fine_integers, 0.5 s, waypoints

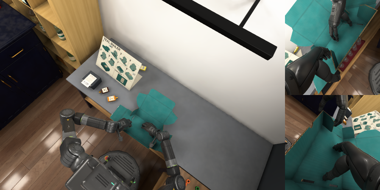R 450 -4 16, 1 2 -100, 11 99 2, 96, tips 15 -12 123, 21 106 124, 4 106 125, -12 107 121, -28 103 103. L 351 156 57, -6 2 -100, -93 35 6, 73, tips 15 -3 124, 21 -90 125, 4 -91 125, -12 -91 122, -28 -92 108. Base. Camera 147 -43 1374, 36 18 -91, 61 -79 8
44993,-369,1558,1689,31263,332,9600,1523,-1205,12267,2111,10569,12417,416,10642,12523,-1249,10699,12138,-2789,10336,10279,35117,15560,5667,17666,-25509,-781,7262,1522,-276,12412,2107,-9007,12525,402,-9070,12523,-1241,-9106,12161,-2776,-9231,10813,0,0,0

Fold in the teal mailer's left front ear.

44850,-612,985,1698,31351,-43,9600,1538,-1241,12227,2102,10578,12456,501,10268,12646,-1240,10607,12159,-2815,10455,10172,33901,13652,5080,18139,-24937,-1112,7307,1530,-265,12411,2146,-9039,12524,397,-9127,12524,-1245,-9119,12159,-2774,-9236,10830,15,-7,-1
